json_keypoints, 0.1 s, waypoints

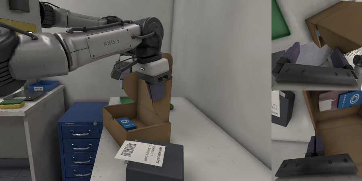R 622 -140 950, 23 16 -96, -56 83 0, 3. L 486 93 933, 6 -57 -82, 9 -81 57, 94. Base. Camera 621 -644 1084, -12 96 -24, 99 13 3
{"right": {"points": [594.5, -159.3, 1065.3, 628.5, -149.7, 950.1, 615.9, -131.1, 950.1]}, "left": {"points": [478.6, 161.6, 1031.7, 491.0, 46.8, 965.9, 480.9, 139.6, 900.7]}, "base": [0.0, 0.0, 0.000]}

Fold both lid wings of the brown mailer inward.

{"right": {"points": [582.5, -162.5, 1059.9, 622.4, -150.7, 946.7, 610.0, -130.5, 947.0]}, "left": {"points": [476.0, 153.1, 1029.1, 488.2, 39.1, 962.4, 479.2, 131.8, 898.3]}, "base": [0.3, 0.1, -0.001]}
